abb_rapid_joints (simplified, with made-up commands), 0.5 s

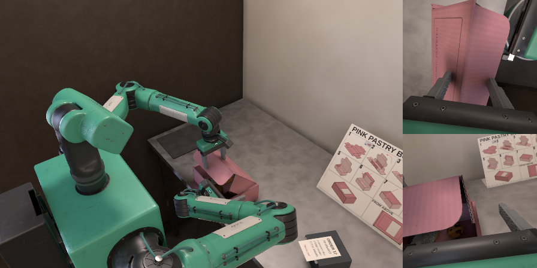R joints 74 -1 -117 105 -4 -111 117, 533 86 121, 98 -5 -18, -6 -100 -1, 110. L joints 86 48 -89 115 82 -88 -25, 533 201 179, 7 1 -100, -100 4 -7, 70. Torso joints 657. Base. Camera -17 -638 1083, 41 68 -61, 83 -55 -7
T_ROB_R: MoveAbsJ [73.5,-0.9,-117.1,104.9,-4.2,-111.3,117.4], v10, fine, tool0;
T_ROB_R: g_MoveTo 110.0;
T_ROB_L: MoveAbsJ [85.6,47.5,-89.1,114.7,82.4,-88.0,-24.9], v10, fine, tool0;
T_ROB_L: g_MoveTo 70.5;
Set_torso [657.2];
Set_base [0.0,0.0,0.0];

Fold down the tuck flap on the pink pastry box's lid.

T_ROB_R: MoveAbsJ [73.6,4.2,-113.5,116.7,1.9,-112.9,115.4], v150, fine, tool0;
T_ROB_L: MoveAbsJ [85.5,47.4,-89.2,114.5,82.2,-87.9,-24.9], v10, fine, tool0;
T_ROB_L: g_MoveTo 69.9;
Set_base [0.0,0.1,0.0];
